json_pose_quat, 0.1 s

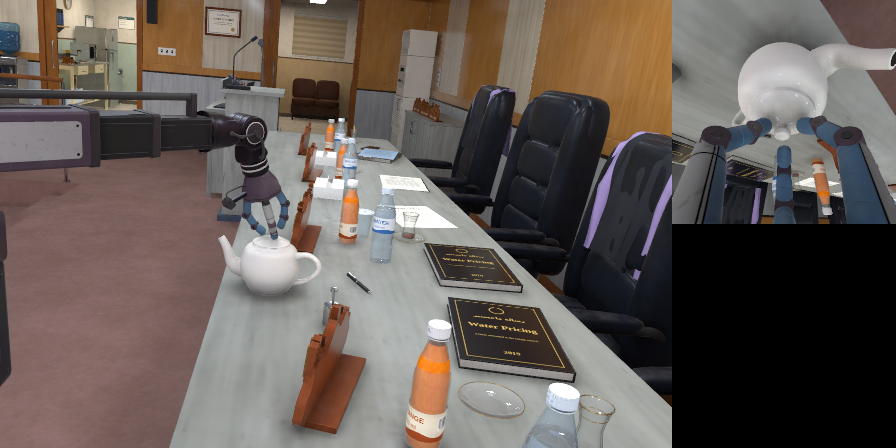R 521 -545 150, 24 -27 -93, 96 22 18, 33, tips 0 -24 146, 21 13 146, -21 13 146. Camera -800 -568 547, 96 -9 -27, -7 -99 9
{"arm": {"position": [0.521, -0.545, 0.150], "rotation": [0.182, 0.626, 0.758, -0.031], "gripper": 0.033, "thumb": [0.000, -0.024, 0.146], "index": [0.021, 0.013, 0.146], "middle": [-0.021, 0.013, 0.146]}}

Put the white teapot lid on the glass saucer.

{"arm": {"position": [0.517, -0.544, 0.150], "gripper": 0.026, "thumb": [0.000, -0.020, 0.146], "index": [0.017, 0.010, 0.146], "middle": [-0.017, 0.010, 0.146]}}
